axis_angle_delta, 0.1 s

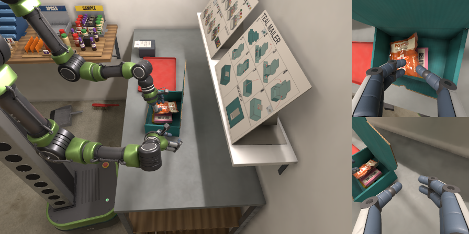R 571 -238 995, 66 38 -64, 50 -87 0, 34, tips 0 -26 146, 12 25 146, -12 25 147. L 562 12 947, 38 22 -90, -22 -92 -32, 20, tips 0 20 145, 12 -17 146, -12 -18 147. Base. Camera 437 -776 1806, 16 62 -77, 97 -23 2

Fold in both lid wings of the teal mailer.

right position: 0.0 0.1 0.0; rotation: -0.96 -0.19 -0.22 0.1; gripper: 3.4; thumb: 0.0 -0.1 0.0; index: 0.0 -0.1 -0.1; middle: 0.0 -0.1 -0.1
left position: 0.3 5.9 2.6; rotation: -0.68 -0.53 -0.50 11.6; gripper: 3.4; thumb: 0.0 0.6 0.0; index: 0.0 -0.8 0.0; middle: 0.0 -0.7 0.0
base: 0.0 0.0 0.0
